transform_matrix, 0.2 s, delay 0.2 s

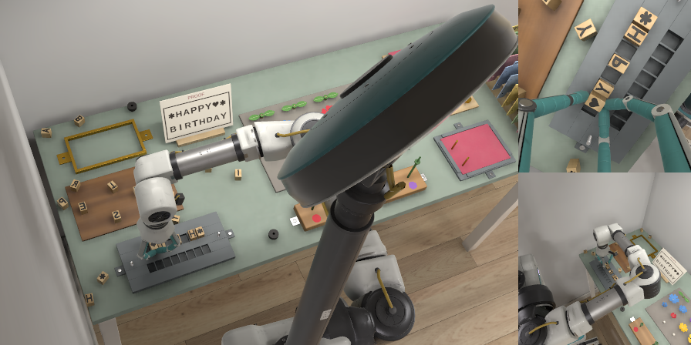R 429 160 37, 6 1 -100, -99 -11 -6, 16, tips 0 -31 201, 6 3 199, -6 2 199. Base. Camera -229 280 1572, 45 -24 -86, -29 -95 11
matrix: 0.106 -0.992 0.061 0.429 -0.994 -0.106 0.008 0.160 -0.002 -0.062 -0.998 0.037; gripper: 0.016; thumb: 0.000 -0.031 0.201; index: 0.006 0.003 0.199; middle: -0.006 0.002 0.199
base: 0.000 0.000 0.000

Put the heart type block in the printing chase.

matrix: 0.107 -0.992 0.061 0.428 -0.994 -0.106 0.009 0.160 -0.002 -0.062 -0.998 0.029; gripper: 0.001; thumb: 0.000 -0.027 0.201; index: 0.003 -0.001 0.198; middle: -0.003 -0.001 0.198
